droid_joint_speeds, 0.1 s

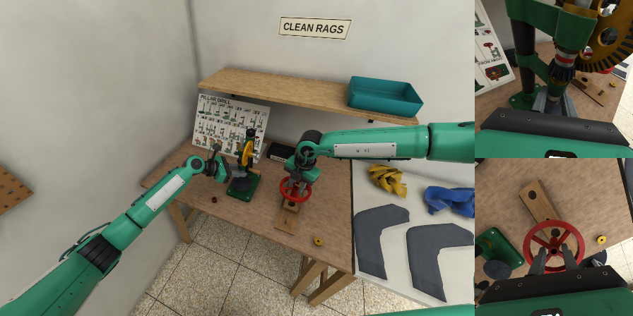R joints 99 48 -119 105 -90 67 105, 563 -269 138, 0 1 -100, -76 -65 0, 32. L joints 43 17 -49 79 88 -49 -52, 668 -73 134, 18 -89 -41, -98 -20 0, 27. Torso joints 677. Head -5 42. Camera 139 -9 695, 74 -6 -67, -9 -100 0

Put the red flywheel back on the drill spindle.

[0.23, -0.12, 0.24, 0.03, 0.28, 0.33, -0.47, 0.80, -0.01, 0.00, 0.00, -0.01, 0.00, 0.00, -0.01, 1.00, 0.006, 0.00, 0.00]
